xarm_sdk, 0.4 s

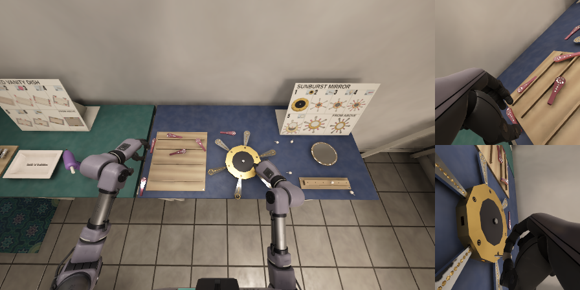R 424 -231 63, 55 -27 -80, 58 81 13, 1, tips 14 35 108, 22 56 109, 5 45 63, -12 43 56, -28 40 51. L 472 351 135, 14 -3 -99, -96 26 -14, 34, tips 15 -22 125, 23 -72 125, 5 -71 125, -11 -40 66, -27 -38 59. Base. Head 0 66. Camera 220 0 786, 41 0 -91, 0 -100 0
right.set_servo_cartesian([423.9, -231.4, 63.2, 171.0, 36.4, 139.1])
right.set_gripper_position(5)
right.move_thumb(13.8, 34.7, 107.5)
right.move_index(21.7, 55.8, 109.2)
right.move_middle(5.0, 44.9, 62.7)
right.move_ring(-11.8, 42.7, 55.8)
right.move_little(-27.7, 40.1, 51.1)
left.set_servo_cartesian([471.5, 351.1, 134.5, -171.8, 0.2, -105.1])
left.set_gripper_position(305)
left.move_thumb(15.0, -22.2, 124.6)
left.move_index(22.7, -71.8, 125.5)
left.move_middle(5.0, -71.5, 125.2)
left.move_ring(-11.3, -39.7, 65.8)
left.move_little(-27.1, -37.7, 59.0)
base.move(0.0, 0.0, 0.0)
head.move(0.1, 65.9)

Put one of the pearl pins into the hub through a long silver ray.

right.set_servo_cartesian([418.0, -206.1, 63.5, 162.0, 54.2, 154.1])
right.set_gripper_position(0)
right.move_thumb(19.0, 48.8, 101.2)
right.move_index(20.7, 42.1, 100.2)
right.move_middle(5.0, 44.6, 63.3)
right.move_ring(-11.6, 42.7, 55.7)
right.move_little(-27.5, 40.1, 51.0)
left.set_servo_cartesian([471.6, 350.9, 134.5, -171.8, 0.2, -105.1])
left.set_gripper_position(306)
left.move_thumb(15.1, -21.7, 124.7)
left.move_index(23.1, -71.8, 125.5)
left.move_middle(5.0, -71.5, 125.1)
left.move_ring(-11.4, -39.7, 65.8)
left.move_little(-27.4, -38.0, 58.4)
